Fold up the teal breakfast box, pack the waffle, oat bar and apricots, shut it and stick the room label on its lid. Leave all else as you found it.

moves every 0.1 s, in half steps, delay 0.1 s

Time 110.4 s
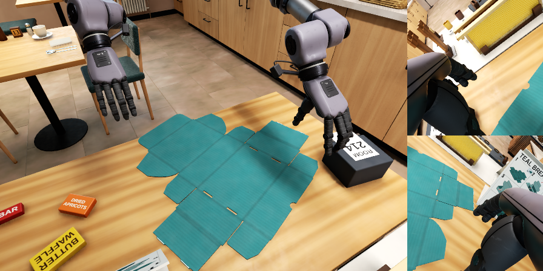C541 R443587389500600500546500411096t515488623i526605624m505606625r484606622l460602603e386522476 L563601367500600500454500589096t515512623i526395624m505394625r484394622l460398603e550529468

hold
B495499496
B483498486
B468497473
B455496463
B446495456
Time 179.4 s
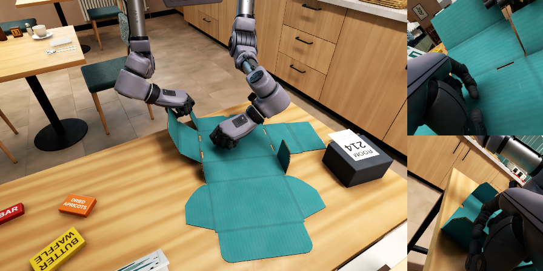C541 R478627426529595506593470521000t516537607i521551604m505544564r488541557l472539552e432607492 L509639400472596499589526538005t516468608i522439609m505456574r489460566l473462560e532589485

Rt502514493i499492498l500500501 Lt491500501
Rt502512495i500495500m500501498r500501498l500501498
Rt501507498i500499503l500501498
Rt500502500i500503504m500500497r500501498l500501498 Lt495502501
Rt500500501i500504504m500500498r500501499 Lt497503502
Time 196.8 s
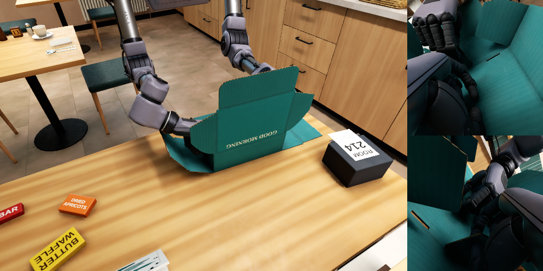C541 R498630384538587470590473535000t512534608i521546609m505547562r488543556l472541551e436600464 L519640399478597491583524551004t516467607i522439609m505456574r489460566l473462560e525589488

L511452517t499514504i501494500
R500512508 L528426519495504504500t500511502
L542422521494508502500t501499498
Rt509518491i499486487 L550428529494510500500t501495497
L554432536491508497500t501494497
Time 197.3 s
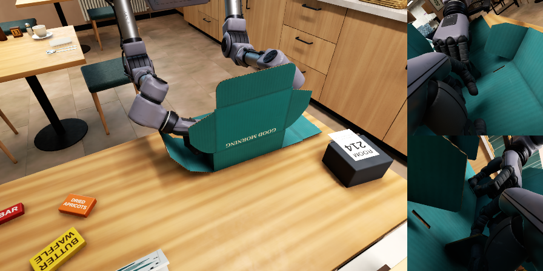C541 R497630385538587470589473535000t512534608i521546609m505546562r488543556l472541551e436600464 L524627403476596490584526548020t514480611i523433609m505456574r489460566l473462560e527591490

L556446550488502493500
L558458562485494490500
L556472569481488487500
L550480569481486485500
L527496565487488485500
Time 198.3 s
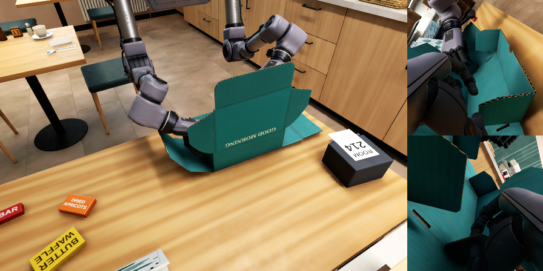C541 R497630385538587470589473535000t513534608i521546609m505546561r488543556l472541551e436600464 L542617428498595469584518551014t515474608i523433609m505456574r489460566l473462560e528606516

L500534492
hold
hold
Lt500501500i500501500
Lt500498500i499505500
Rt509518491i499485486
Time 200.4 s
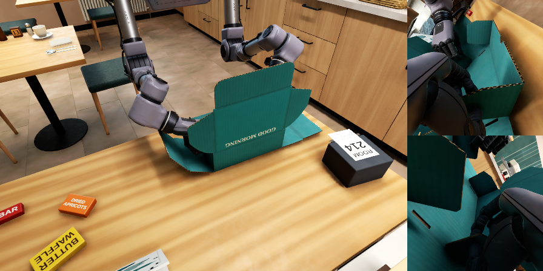C541 R497630385538587470589473535000t514534609i521546609m505546561r488543556l472541551e436600464 L542623427499595470584517552000t516466608i521453607m505454572r489460561l473462556e527607517

L518510461516482506500t502485492i499509494m500500497r500499497l500499498
Rt510518491i499485485 L521516450523476506500t502484491i499510493m500500497r500499497l500499498
L519524453525474507500t503482490i499510492m500500497l500499498
L517532459525474507500m500500497r500499498l500499498
L518540468525476507500
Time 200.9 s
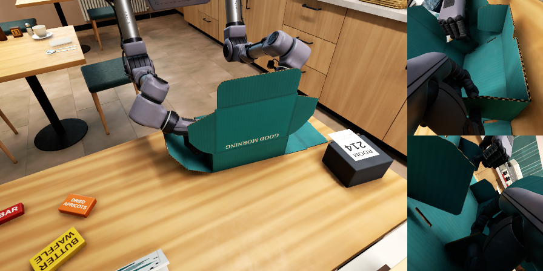C541 R498630385538587470590473535000t516533609i521546609m505547562r488543556l472541551e436600465 L546627419498599485574511566000t514466609i521453607m505452568r488459557l473461553e529602507

L510540485522488512500
L502532501519500515500
L499526511512504511500
hold
hold
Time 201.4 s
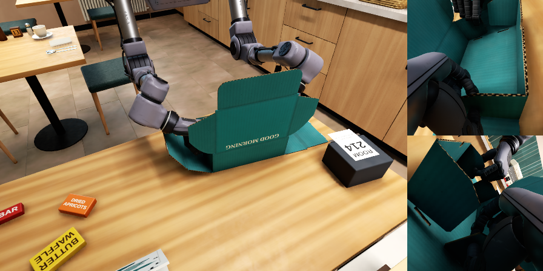C541 R498630384538587470590473535000t516533609i521546609m505546562r488543556l472541551e436600465 L549631414489599503567505574000t513466608i521453606m505451566r488458556l472461551e535596498

L497522511494504495500
L500526508491510492500
L502526506489512491500
L501526504488512489500
L501528504486512489500t503483492m500502500r500499500l500499500
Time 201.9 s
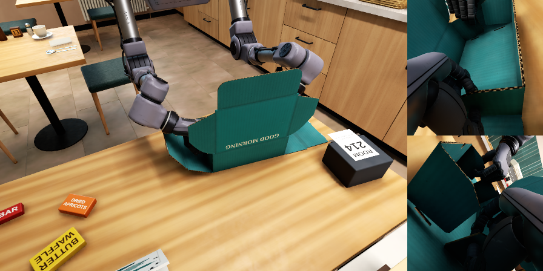C541 R498630384538587470590473535000t516533609i521546609m505546562r488543556l472541551e436600465 L550632413494600499572505569000t514466608i521452606m505451565r488458555l472461551e535596498

L501528504487514491500
L501530504489514491500
L499530502491512490500t503483492m500502500
L497528503494508493500
hold
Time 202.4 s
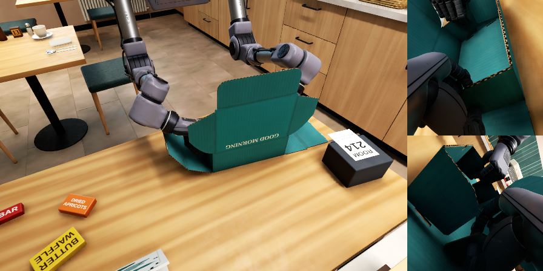C541 R498630385538587470590473535000t516533609i521546609m505546562r488543556l472541551e436600465 L552633412503599488579506561000t515466607i521452606m505452564r488457555l472460550e534597500

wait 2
Rt504510496i500491493
Rt500499500i500499500m500500501
Ri500501500
hold
Rt500499500i500501500m500500501
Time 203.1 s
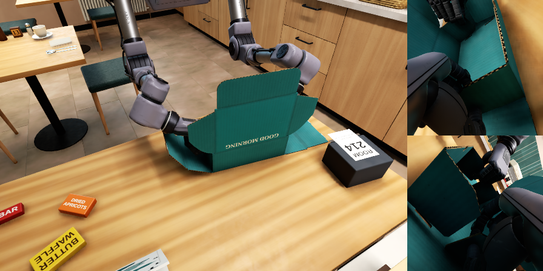C541 R498630385539587471589472535001t516531609i521547609m505547561r488543556l472541551e436600464 L552633411504599486580505560000t516466607i521453606m505452564r488457555l472460550e534598500

Ri500501500r500500501
Rt500495500i500506501m500500502r500499502l500499501
Rt500492500i501512500m500497506r500499505l500499504
Rt500494499i501512500m500497511r500498506l500499504
Rt500499500m500497514r500498506l500499505
R493494504502500501500t500501500i501505500m500499511r500499505l500499504
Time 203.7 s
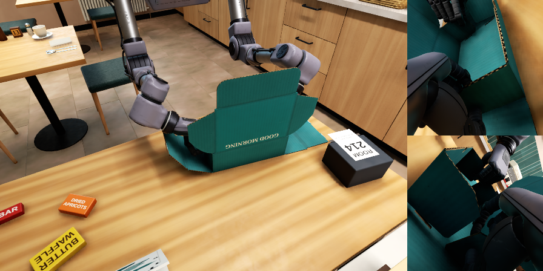C541 R498630385539587471589472535012t516524609i522558609m505545564r488541560l472539554e436600464 L552633411504599486580505560000t516466607i521453606m505452564r488457555l472460550e534597500

R490462507505502503500t500497500i501506500m500499512l500499504
R489446514512506507500t500497500m500501510r500500502l500499502
R488452522520512513500t499499500m500500501l500499501
R490472530527516515500t500501500m500500496
R493484531529518514500t500502500
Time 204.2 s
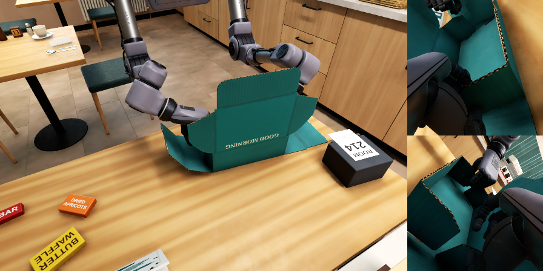C541 R496621388533591477592474529017t516523609i523566609m505544580r489540566l473538559e437600465 L552633411504599486580505560000t516466607i521453606m505452564r488457555l472460550e534598500

R492490529530518516500t500502500m500500497
R494490529530516516500t500502500
R494502523522512512500t500503500i500499500
R495526512511506507500t500503499i500497499m500500499
R495546506t500501500i500499500m500499500
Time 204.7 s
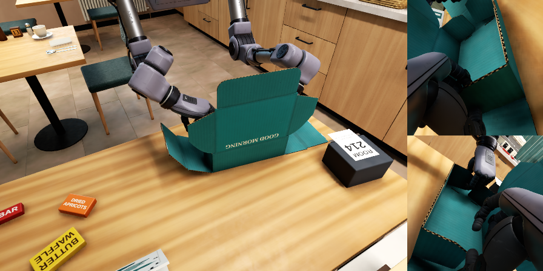C541 R494618396519598497598482509014t516526609i523566609m505544574r489540566l473537559e442599467 L552633411504599486580505559000t516466607i521453606m505452564r488457555l472460550e534597500

R496552501i500499500m500500501
R496540501500500500500t501505498i500495498m500500498r500500498l500500499
R498520501t500501500i500500501m500501500r500500501l500500501
Ri500501501r500500501l500500501
hold
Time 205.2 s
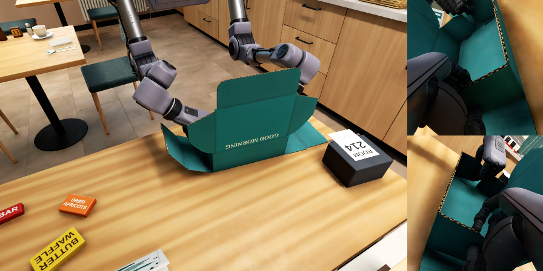C541 R494628397517598498598483507008t516529607i522562608m505544573r489540565l473537559e442601469 L552633411504599486580505559000t516466607i521453606m505452564r488457555l472460550e534597500

Rt500499500i500496500
R496500501t500499500i500495500
Ri500495500
Ri500495500
Ri500495500
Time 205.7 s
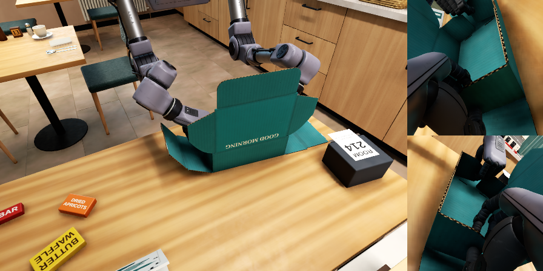C541 R494628397517598498598483507009t516528608i522559610m505544574r489540566l473537560e442601469 L552633411504599486580505559000t516466607i521453606m505452564r488457555l472460550e534597500

Ri500495500
Ri500495500
Rt500501500
Rt501506498i500496497m500499499r500500499l500500499
Rt500502500i500498500m500499500r500500499
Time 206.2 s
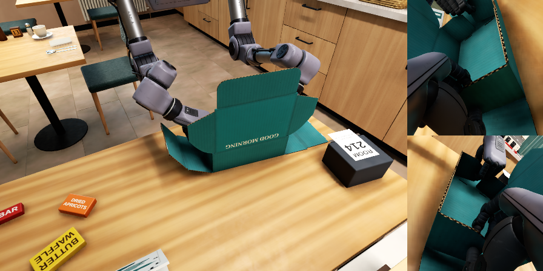C541 R494628397517598498598483507006t516528608i521552610m505544574r489540566l473537560e442601469 L552633411504599486580505559000t516466607i521453606m505452564r488457555l472460550e534597500

Rt500502500r500501500
Rt500507498i500496498m500500499r500500499l500500499
Rt501513495i499490493m500500497r500500497l500500498
Rt502517492i499487490r500500497l500500497
Ri499491493m500500497r500500497
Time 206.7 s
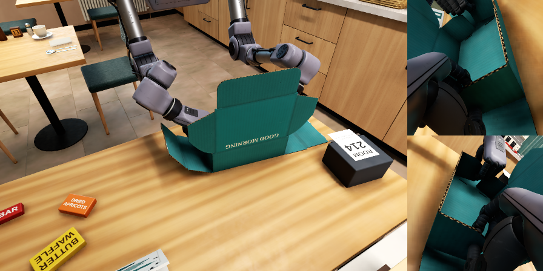C541 R494628397517599498598483507000t516532608i521545606m505544574r489540564l473538558e441601469 L552633411504599486580505559000t516466607i521453606m505452564r488457555l472460550e534597500

Rt502520491i499489492m500500497r500500497l500500498
Rl500500498
Rm500500497r500500497l500500498
Ri499488491m500500497r500501497l500501498
Rm500500497l500501498 Lt501491497i500505497m500501500l500500501
Lt499500500i500501500m500500501l500500501
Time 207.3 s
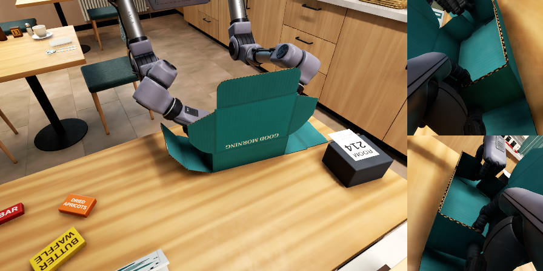C541 R494628397517599498598483507000t515533609i521546607m505546570r489540559l473538554e442601469 L552633411504599486580505559000t516466607i521453606m505452564r488457555l472460550e534597500

Rm500500497r500501498l500501498 Lt500501500i500499500l500499500
L493524506t500501500l500499500
Li500498500
Rm500500498r500501499l500501499 Lt501500500i500497501l500501501
Lt501504500i501494501m500501501r500501501l500501502
